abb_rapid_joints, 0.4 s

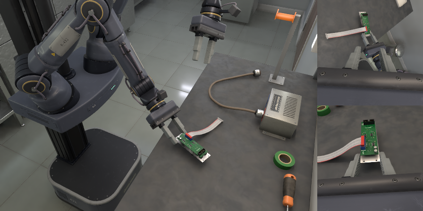R joints -41 58 -22 111 63 -47 157, 566 -103 886, 80 -32 -50, -36 -93 0, 39. L joints -24 36 -22 67 31 74 145, 568 42 1120, 9 -62 -78, -57 -67 47, 40. Torso joints 505. Camera 761 -645 1576, -33 65 -69, 89 45 0
T_ROB_R: MoveAbsJ [-41.3,58.4,-21.9,110.7,63.2,-46.5,157.0], vmax, fine, tool0;
T_ROB_R: g_MoveTo 39.4;
T_ROB_L: MoveAbsJ [-24.1,35.6,-21.5,67.0,31.4,73.8,145.4], vmax, fine, tool0;
T_ROB_L: g_MoveTo 40.0;
Set_torso [504.5];

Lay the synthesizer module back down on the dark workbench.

T_ROB_R: MoveAbsJ [-40.2,60.8,-21.3,110.6,60.6,-48.2,160.7], vmax, fine, tool0;
T_ROB_R: g_MoveTo 29.8;
